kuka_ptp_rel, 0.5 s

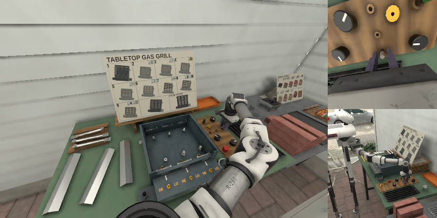R joints 81 91 -94 47 -87 88 -123, 612 -580 884, 0 -1 -100, 100 -1 0, 26. Torso joints 637. Base. Head -19 38. Camera 252 -28 1441, 75 -25 -62, -32 -95 0

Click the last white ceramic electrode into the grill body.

PTP_REL {A1 0.03, A2 0.31, A3 0.13, A4 0.06, A5 0.14, A6 0.30, A7 0.02}
GRIP(0.3)
